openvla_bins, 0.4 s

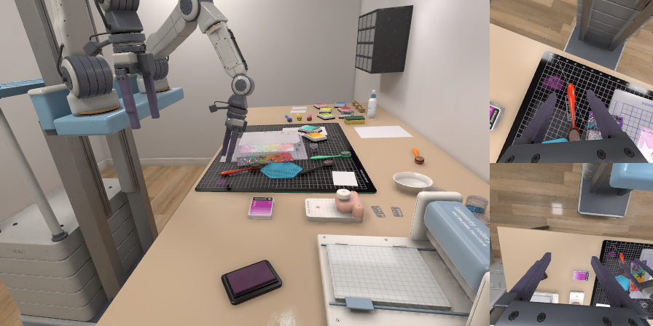R -225 -102 611, 8 92 39, 16 -40 90, 80. L -65 -25 942, -25 93 29, -30 -35 88, 60. Camera 420, -8 -92 -39

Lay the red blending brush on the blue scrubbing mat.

128 128 128 128 128 128 255 129 143 133 128 129 128 114
